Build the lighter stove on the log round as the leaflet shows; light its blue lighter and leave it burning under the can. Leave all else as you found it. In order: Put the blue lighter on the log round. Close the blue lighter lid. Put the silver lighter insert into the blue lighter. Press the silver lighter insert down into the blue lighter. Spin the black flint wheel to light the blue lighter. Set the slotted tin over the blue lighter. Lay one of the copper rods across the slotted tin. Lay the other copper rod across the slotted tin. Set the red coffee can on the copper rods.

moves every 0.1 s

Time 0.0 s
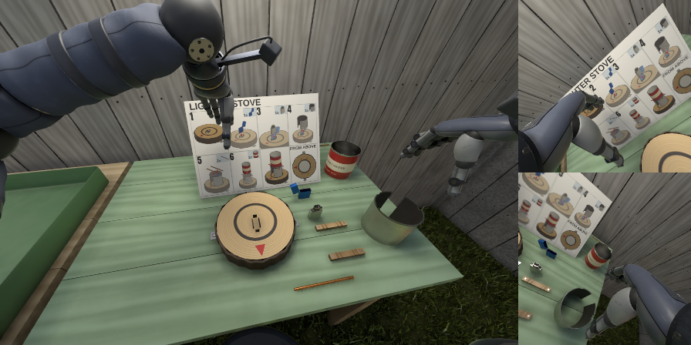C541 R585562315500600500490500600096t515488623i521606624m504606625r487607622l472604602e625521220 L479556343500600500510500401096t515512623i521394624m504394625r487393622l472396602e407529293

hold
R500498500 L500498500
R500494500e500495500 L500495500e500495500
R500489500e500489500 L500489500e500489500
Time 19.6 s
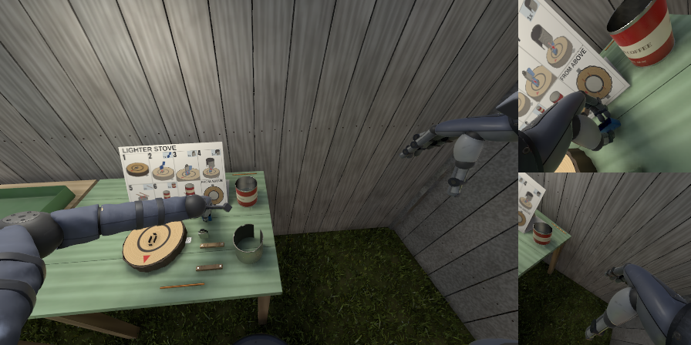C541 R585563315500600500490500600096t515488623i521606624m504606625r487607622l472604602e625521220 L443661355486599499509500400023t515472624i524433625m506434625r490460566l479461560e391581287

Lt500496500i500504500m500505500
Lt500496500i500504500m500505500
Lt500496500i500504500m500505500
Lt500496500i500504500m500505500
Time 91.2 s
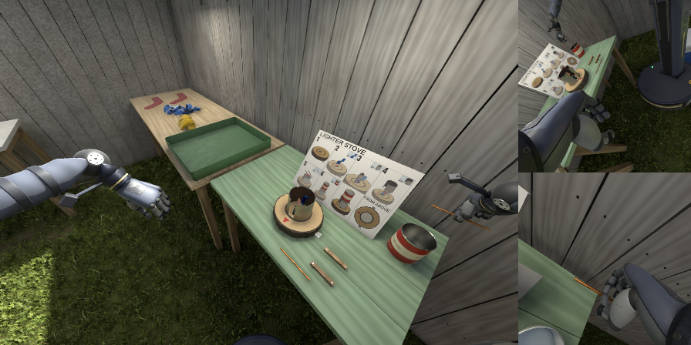C541 R661628331500600500577500563000t518538606i519554608m506545562r490543556l478542551e636550242 L414624328497600500401497513023t515472624i521434625m504434625r488433622l473431610e368562261

R459487475
R456492473
R454494474
R454495477
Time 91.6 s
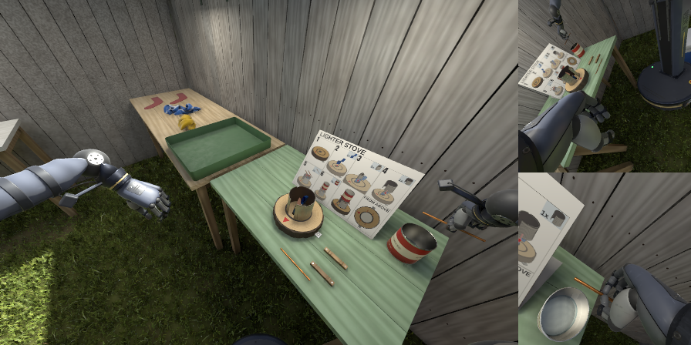C541 R642624320500600500578500563000t518538606i519554608m506545562r490543556l478542551e634539234 L414624328497600500401497513023t515472624i521434625m504434625r488433622l473431610e368562261

R454496486
R454497497
R454499511
R454500521t500504498i501494496
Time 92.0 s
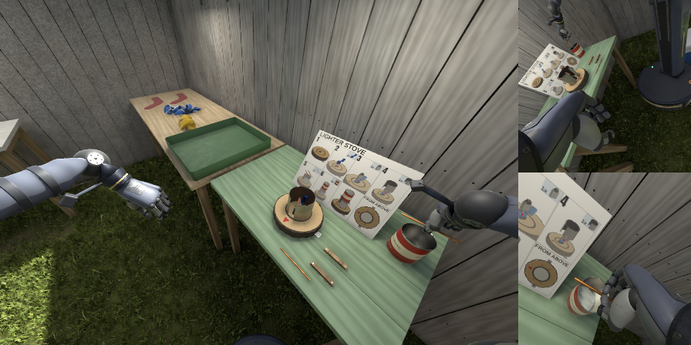C541 R622623320500600500578500563000t518538606i519554608m506545562r490543556l478542551e634541235 L414624328497600500401497513023t515472624i521434625m504434625r488433622l473431610e368562262

R453501526
R453501528
R453500528
R453500528
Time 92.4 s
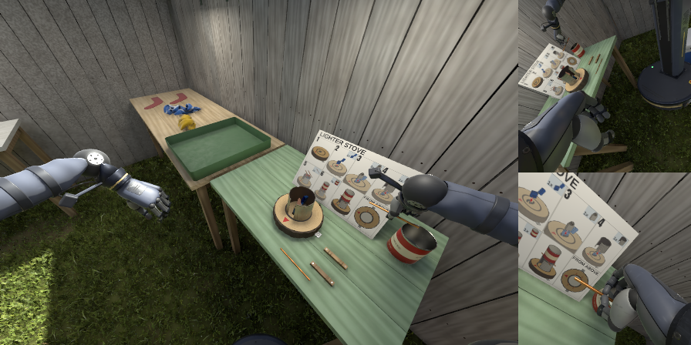C541 R604623330499600500577501563000t518538606i519554608m506545562r490543556l478542551e635564251 L414624328497600500401497513023t515472624i521434625m504434625r488433622l473431610e368562261

R453500528
R453500529e473548550
R453501528e467537550
R453500528e464530547
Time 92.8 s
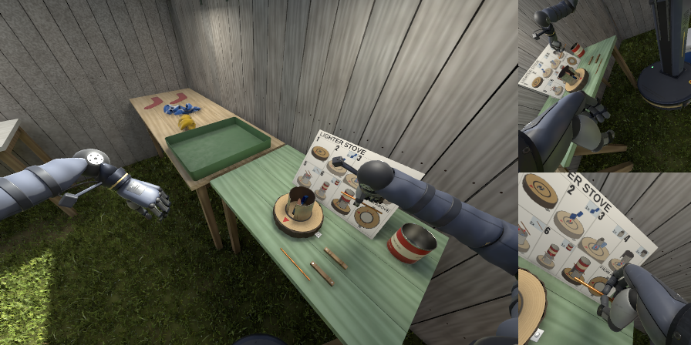C541 R581623344499600500578501563000t518538606i519554608m506545562r490543556l478542551e624586272 L414624328497600500401497513023t515472624i521434625m504434625r488433622l473431610e368562261

R453501527501501500500e461523545
R453500528
R453500528
R454500527
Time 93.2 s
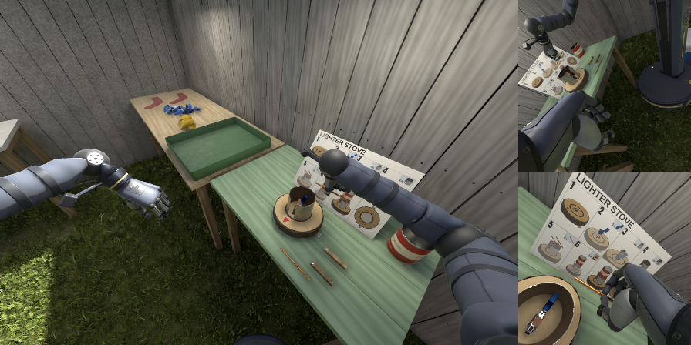C541 R561623356499600500578500562000t518538606i519554608m506545562r490543556l478542551e606594291 L414624328497600500401497513023t515472624i521434625m504434625r488433622l473431610e368562261

R457502525
R462505523
R471508517
R480511511
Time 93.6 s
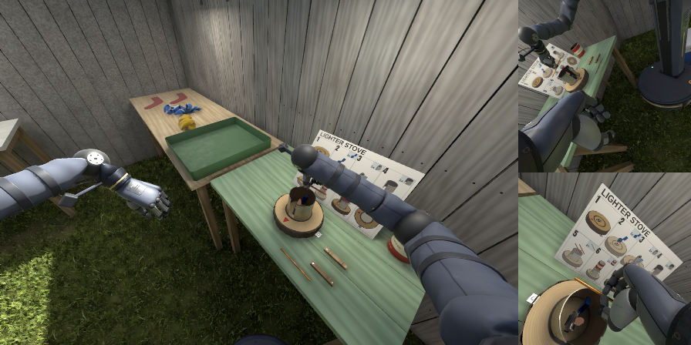C541 R546626365500600500578500562000t518538606i519554608m506545562r490543556l478542551e590597301 L414624328497600500401497513023t515472624i521434625m504434625r488433622l473431610e368562261

R491510506
R498508502500500500500
R500504500
hold
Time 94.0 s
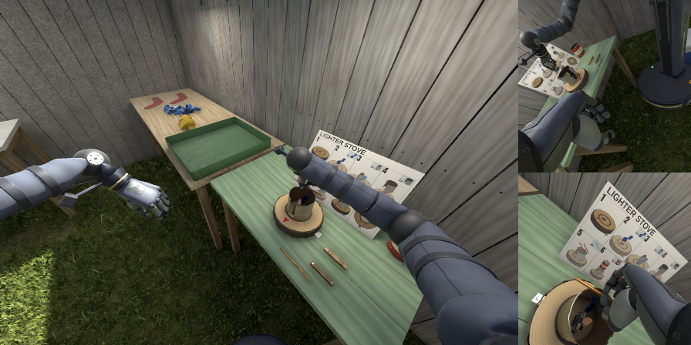C541 R544628366500600500578500562000t518538606i519554608m506545562r490543556l478542551e587598302 L414624328497600500401497513023t515472624i521434625m504434625r488433622l473431610e368562261

hold
hold
hold
R501503498t499503499
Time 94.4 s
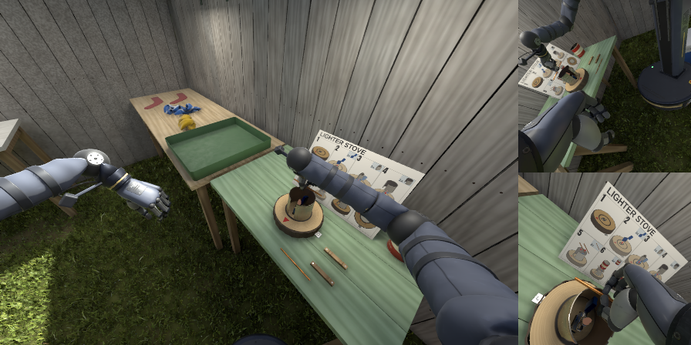C541 R545628366500600500578500562000t518538606i519554608m506545562r490543556l478542551e588598302 L414624328497600500401497513023t515472624i521434625m504434625r488433622l473431610e368562261

R501506497500501500500
R501509496e503501498
R501510496500501500500
R501508498
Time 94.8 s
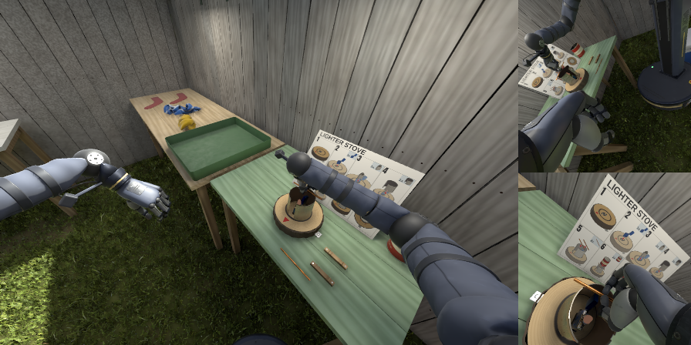C541 R545632364500600500579500561000t517538606i519554608m506545562r490543556l478542551e589599301 L414624328497600500401497513023t515472624i521434625m504434625r488433622l473431610e368562261

R500507499
R500506499
R500506500
R500505500
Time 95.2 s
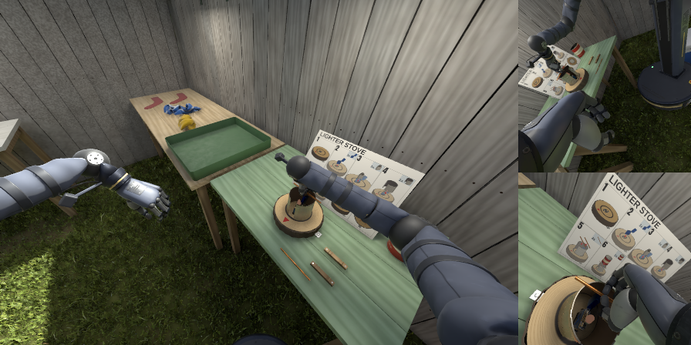C541 R545635365500600500579500561000t517538606i519554608m506545562r490543556l478542551e589600300 L414624328497600500401497513023t515472624i521434625m504434625r488433622l473431610e368562261

hold
hold
R500503500
hold
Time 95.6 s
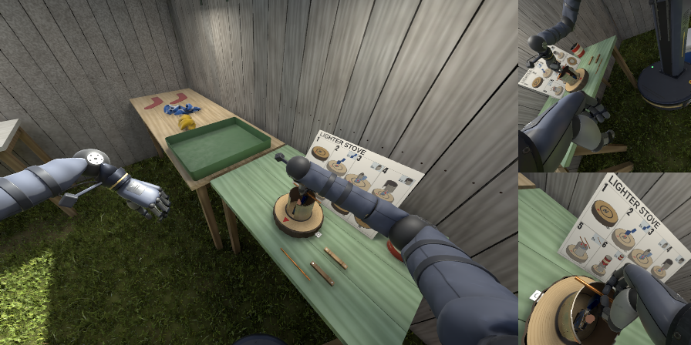C541 R545635365500600501579500561000t517538606i519554608m506545562r490543556l478542551e589600300 L414624328497600500401497513023t515472624i521434625m504434625r488433622l473431610e368562262

hold
Rt500502500i501497498
Rt500500501i500501500
Rt500498500i500502500
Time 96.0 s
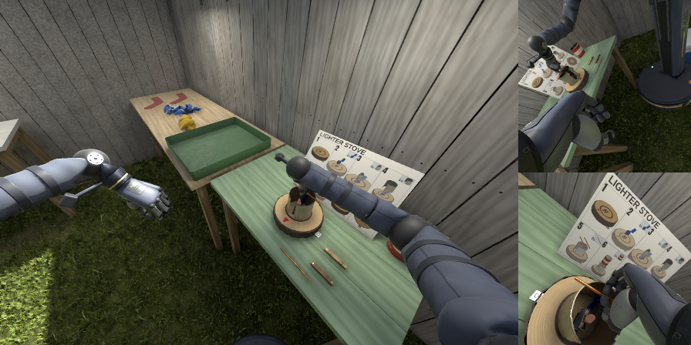C541 R545635365500600501579500561000t517537607i519554608m506545562r490543556l478542551e589600300 L414624328497600500401497513023t515472624i521434625m504434625r488433622l473431610e368562262

Rt500497499i499503500
Rt500496499i499504500
Rt500496500i499507501m500499503r500499502l500499501
R500503499i499508501m500499507r500500504l500498504
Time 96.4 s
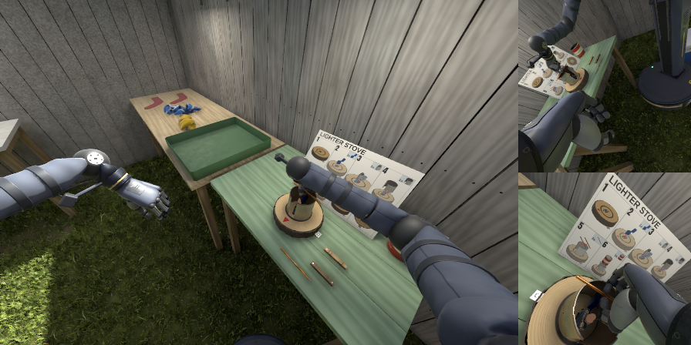C541 R545635365500600501579500561003t517533606i518559607m506544564r490543557l478541552e589600300 L414624328497600500401497513023t515472624i521434625m504434625r488433622l473431610e368562262

Ri499507501m500499509r500499504l500499503
R500499500i499505501m500499507r500497504l501499505
R500492500m500500505r500497504l501499504
R500481500i500500501r500500503l501499504
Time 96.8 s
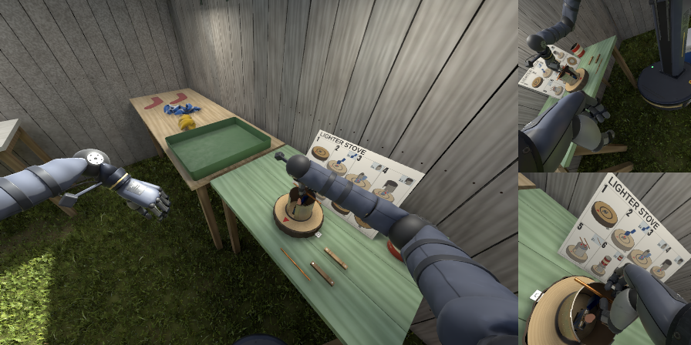C541 R545634364500600500579500561006t517532606i517565608m506543572r490540562l479539557e588600300 L414624328497600500401497513023t515472624i521434625m504434625r488433622l473431610e368562261

R500470500i500498500m500501502r500501503l500500502e502485507
R501469500r500500502l500500502e505476510
R501476499i500498499r500500502e507475509
R501486499e505482506
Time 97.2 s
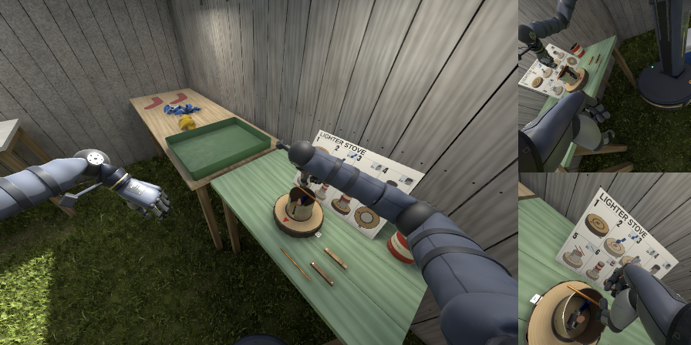C541 R545621364500600500579500561006t517532606i518563608m506544574r490541565l479539560e590591304 L414624328497600500401497513023t515472624i521434625m504434625r488433622l473431610e368562262

R500494500r500500501
Ri500499500
hold
hold
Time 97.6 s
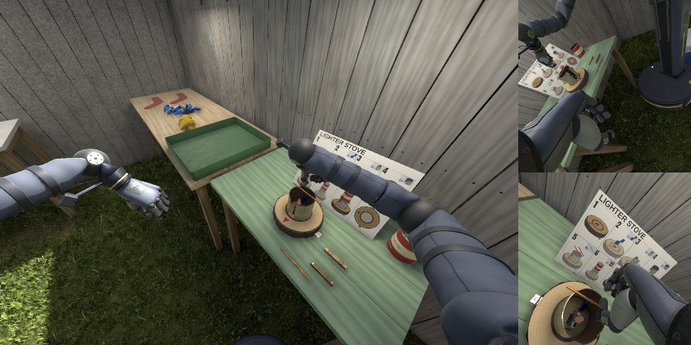C541 R545621364500600500579500561006t517532606i518562608m507544574r490541566l479539560e591589304 L414624328497600500401497513023t515472624i521434625m504434625r488433622l473431610e368562261

R498500495t501497500i500502500e502495501
R496499489e506489501
R494499480t500498500e511481501
R491500470i500501500e512475502
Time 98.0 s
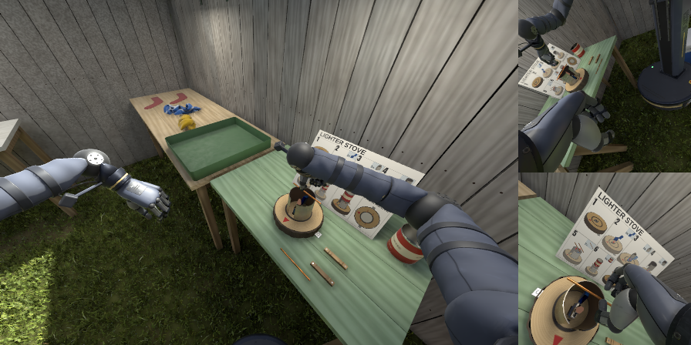C541 R543621359500600500579500561009t518530606i518564608m506544574r490541566l479539560e593585305 L414624328497600500401497513023t515472624i521434625m504434625r488433622l473431610e368562261

R488499461e510470503
R487499455e506469504
R487502454e501472505
R487507455499499500500e498480505
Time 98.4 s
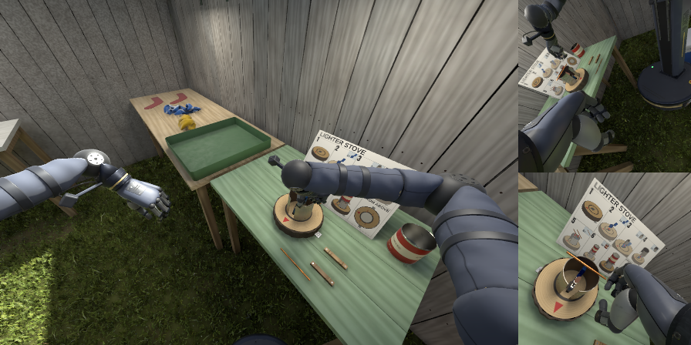C541 R537621339500600501579499561009t517530606i518564608m506544574r490541566l479539560e596573306 L414624328497600500401497513023t515472624i521434625m504434625r488433622l473431610e368562262

R488514460e493491505
R489522465e490502505
R490531470e487501507
R491538473e483497509
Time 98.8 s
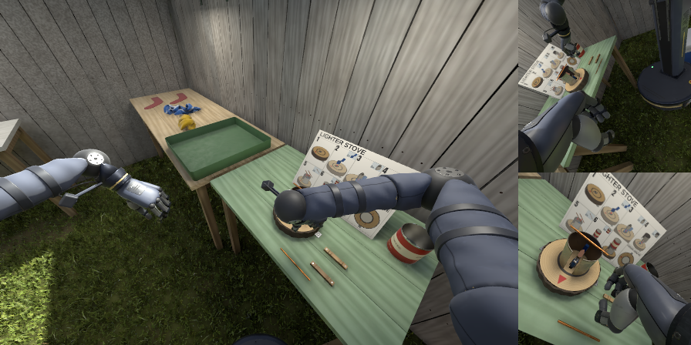C541 R533632324500600501578500562009t517530606i518564608m506544574r490541566l479539560e592571309 L414624328497600500401497513023t515472624i521434625m504434625r488433622l473431610e368562261

R492540474e480497510
R492540475e481508508
R494536478
R495530482499499500500
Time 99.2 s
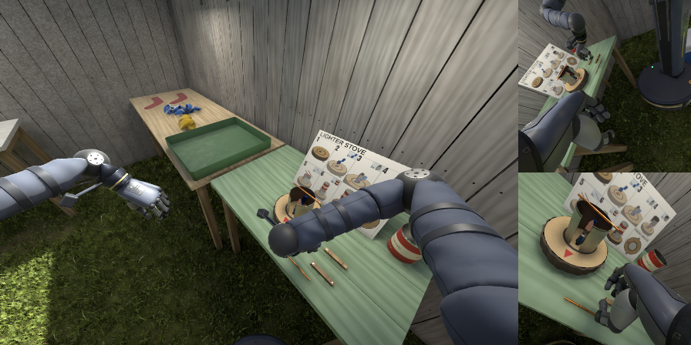C541 R530649314500600500578500562009t517530606i518564608m506544574r490541566l479539560e585575312 L414624328497600500401497513023t515472624i521434625m504434625r488433622l473431610e368562261

R496521487
R498513492
R499506496
hold
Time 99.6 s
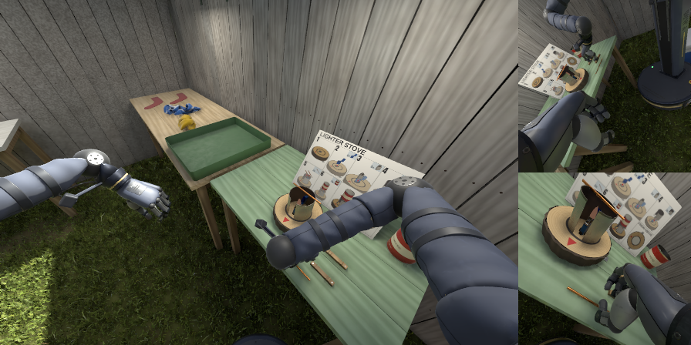C541 R529654311500600500578500563009t517530606i518564608m506544574r490541566l479539560e582580312 L414624328497600500401497513023t515472624i521434625m504434625r488433622l473431610e368562261

R500500500
hold
hold
R500505499
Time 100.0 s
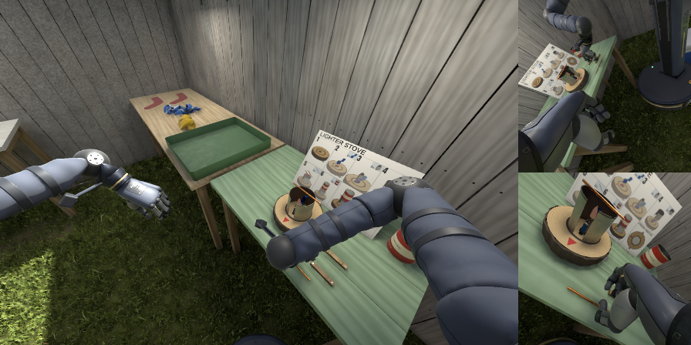C541 R529654311500600500578500563009t517530606i518564608m506544574r490541566l479539560e582580312 L414624328497600500401497513023t515472624i521434625m504434625r488433622l473431610e368562261

R501512499
R501520498e496509499
R501525498e495510499
R501524498501499500500
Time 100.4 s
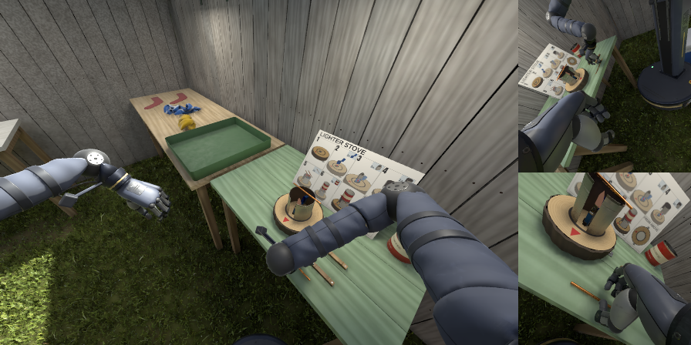C541 R529662311500600500578500563009t517530606i518564608m506544574r490541566l479539560e581584311 L414624328497600500401497513023t515472624i521434625m504434625r488433622l473431610e368562261

R501521498
R500516499
R500511500
R500507501
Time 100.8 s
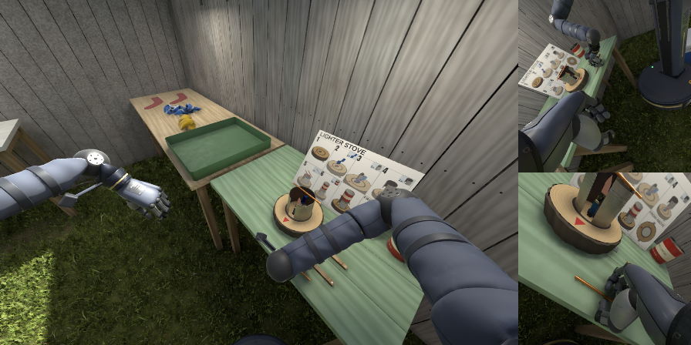C541 R529669311500600501577500563009t517530606i518564607m506544574r490541566l479539560e579588310 L414624328497600500401497513023t515472624i521434625m504434625r488433622l473431610e368562261

R500504500
hold
Rt500504501i500496501
hold
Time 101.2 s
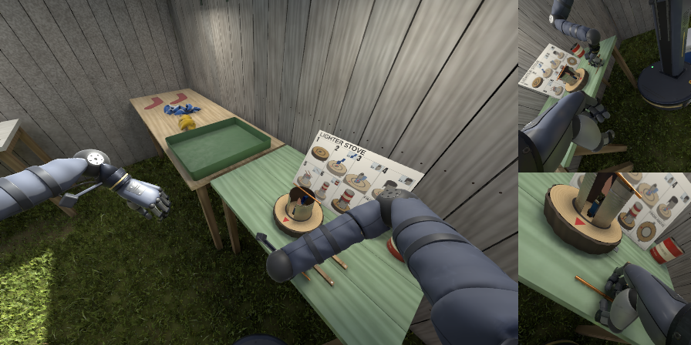C541 R529669311500600501577499563007t517531606i518563607m506544574r490541566l479539560e579588310 L414624328497600500401497513023t515472624i521434625m504434625r488433622l473431610e368562262

hold
Rt501503500i501496501
Ri500496501
Rt500499501i500496501
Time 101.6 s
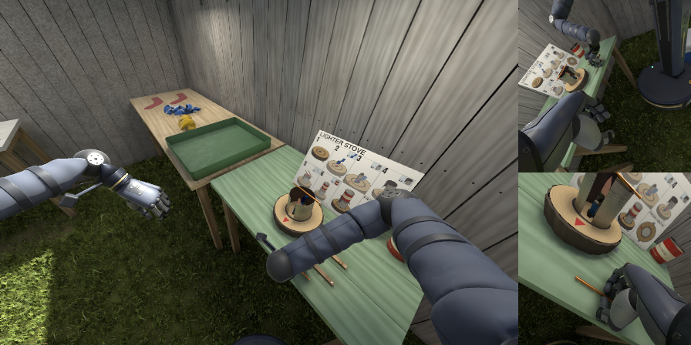C541 R530669311500600501578499563001t518535606i518559607m506544574r490541566l479539560e579588310 L414624328497600500401497513023t515472624i521434625m504434625r488433622l473431610e368562262

R500504499t500496501i500496501
Ri500496501
Ri500496501
Ri500496501
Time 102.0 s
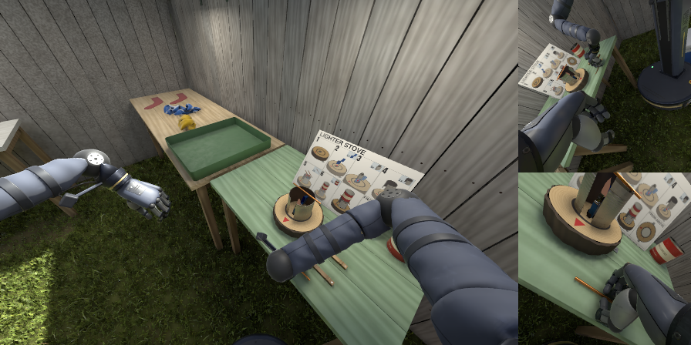C541 R530669311500600501578499563002t517532606i519556607m507544574r490541566l479539560e579588310 L414624328497600500401497513023t515472624i521434625m504434625r488433622l473431610e368562262

Ri500496501
Ri500496501
Rt500501500i500499500
Rt500504499i500498499m500500498r500500498l500500498
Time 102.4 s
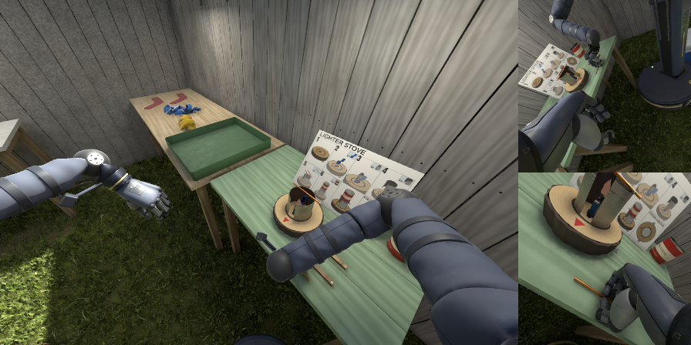C541 R530669311500600501578499563000t517533606i519553607m507544574r490541566l479539560e580588310 L414624328497600500401497513023t515472624i521434625m504434625r488433622l473431610e368562262

Rt501506498i501497498m500500497r500500497l501500497
Rm500500497
Ri501496499m500500497r500500497l501501497
Rt500504499m500500497r500500497
